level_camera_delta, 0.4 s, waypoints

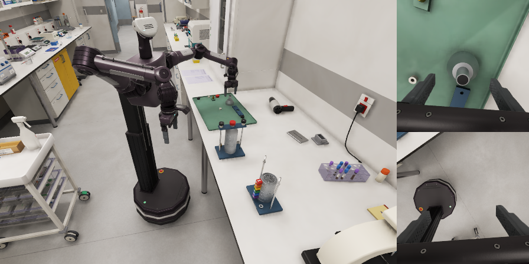R -137 586 789, 0 100 0, -24 0 -97, 110. L 274 798 1655, 0 100 0, 90 0 44, 91. Base. Camera 901, -1 59 81, 100 1 0

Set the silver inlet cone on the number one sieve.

R500500500 L500581499 B500500500
